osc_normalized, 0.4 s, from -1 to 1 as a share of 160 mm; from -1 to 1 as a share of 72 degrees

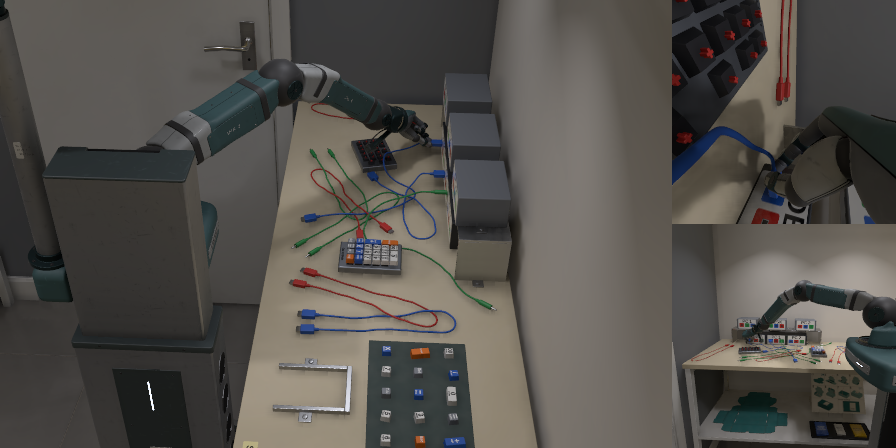R 653 -564 36, 5 -74 -67, 100 1 6, 0, tips 18 38 123, 17 56 126, 7 44 66. Base. Camera -1252 -421 1184, 80 4 -60, 5 -100 0

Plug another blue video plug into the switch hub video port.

[0.018, 0.025, 0.004, 0.003, -0.001, 0.003, 0.58, -0.003, -0.050, 0.003, -0.017, 0.081, -0.003, 0.000, -0.001, 0.007, -0.001, 0.000, -0.002]
